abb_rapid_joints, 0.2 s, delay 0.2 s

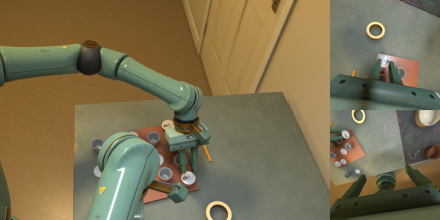R joints 125 27 -94 100 -106 115 -146, 465 -94 281, 0 0 -100, 0 -100 0, 110. L joints 84 28 -74 66 118 -82 -23, 636 113 82, 10 -49 -87, -98 -19 0, 22. Torso joints 265. Camera 463 -356 951, 11 61 -79, 99 -8 8
T_ROB_R: MoveAbsJ [124.9,27.3,-93.9,99.7,-105.5,114.6,-145.5], vmax, fine, tool0;
T_ROB_R: g_MoveTo 110.0;
T_ROB_L: MoveAbsJ [83.7,27.6,-73.7,65.8,117.9,-82.4,-23.0], vmax, fine, tool0;
T_ROB_L: g_MoveTo 22.0;
Set_torso [264.8];

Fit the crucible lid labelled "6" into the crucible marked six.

T_ROB_L: MoveAbsJ [82.1,25.3,-73.7,63.2,116.1,-80.6,-24.6], vmax, fine, tool0;
